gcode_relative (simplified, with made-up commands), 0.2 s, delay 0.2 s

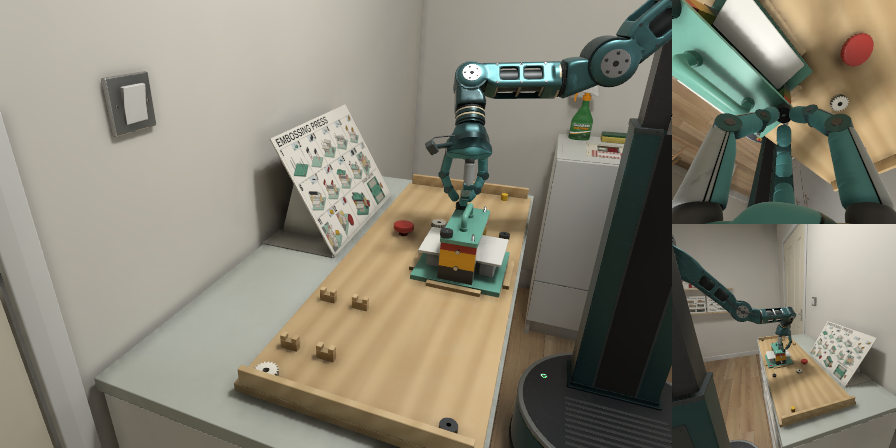R 260 -460 147, 0 0 -100, -96 -28 0, 15, tips 0 -16 153, 14 8 153, -14 8 152. Base. Camera 1257 -332 528, -84 -36 -42, -39 92 -1

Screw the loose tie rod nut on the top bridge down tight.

G91 G1 X0.0 Y0.5 Z-4.6 A-0.1 B0.0 C-8.9 S15.3
